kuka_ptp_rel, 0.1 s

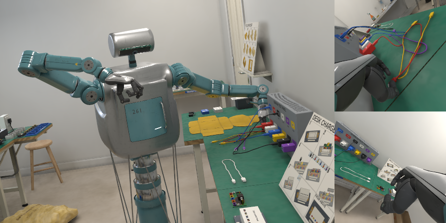R joints -9 126 35 131 111 -27 18, 424 -150 1171, 18 19 -97, 68 68 26, 18, tips 17 24 106, 17 70 108, 7 44 74. L joints -33 53 53 59 101 -85 -97, 177 662 814, -1 -1 -100, -80 59 0, 9, tips 18 -30 106, 18 -64 108, 6 -43 74. Torso joints 299. Base. Camera 1900 -671 1424, -90 40 -20, 43 89 -15

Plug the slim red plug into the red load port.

R: GRIP(18.3)
L: PTP_REL {A1 0.79, A2 0.04, A3 -0.62, A4 -1.08, A5 0.12, A6 -0.01, A7 -0.20}
L: GRIP(9.5)
